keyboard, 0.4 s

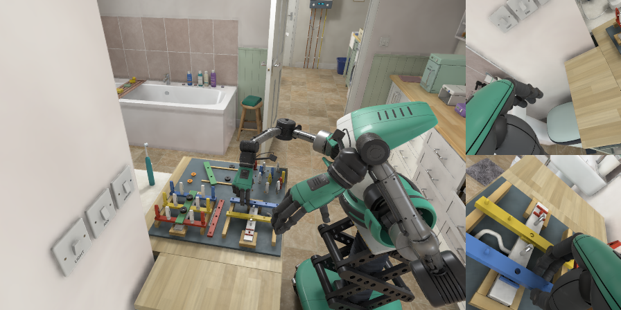R 57 774 880, -1 100 -2, -24 -2 -97, 14, tips 15 31 124, 25 60 125, 6 61 125, -10 42 56, -22 42 51. L 158 467 464, 0 100 0, 100 0 9, 96, tips 15 12 123, 21 -106 124, 4 -106 125, -13 -107 122, -28 -104 102. Base. Camera 831, 0 53 85, 100 -1 0

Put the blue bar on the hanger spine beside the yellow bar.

R> f8 x14
